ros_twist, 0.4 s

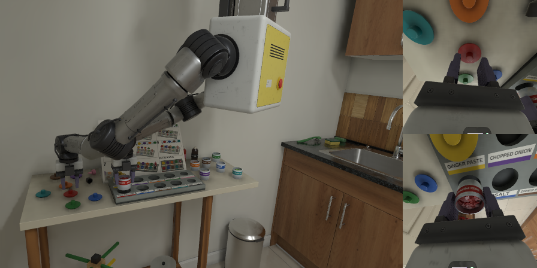R 416 181 75, 0 0 -100, -50 -87 0, 51. L 584 312 48, 0 0 -100, -49 -87 0, 36. Base. Camera -346 858 537, 50 -83 -24, -84 -53 8

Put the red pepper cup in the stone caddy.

right_twist: {linear: {x: 0.001, y: 0.000, z: -0.056}, angular: {x: 0.02, y: 0.00, z: 0.00}}
right_gripper: {position: 0.047}
left_twist: {linear: {x: 0.005, y: 0.000, z: -0.052}, angular: {x: 0.00, y: -0.01, z: -0.02}}
left_gripper: {position: 0.036}
cmd_vel: {linear: {x: 0.000, y: 0.000}, angular: {z: 0.000}}
